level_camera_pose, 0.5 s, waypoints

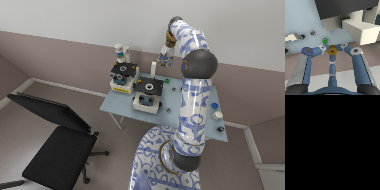R 161 451 581, -3 100 7, -56 -7 83, 20, tips 0 -18 146, 16 9 146, -15 9 146. Base. Camera 717, 0 83 56, 100 0 0
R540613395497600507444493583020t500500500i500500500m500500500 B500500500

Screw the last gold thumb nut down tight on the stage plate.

R536595368495600503407494537005t500524486i472482479m528482480
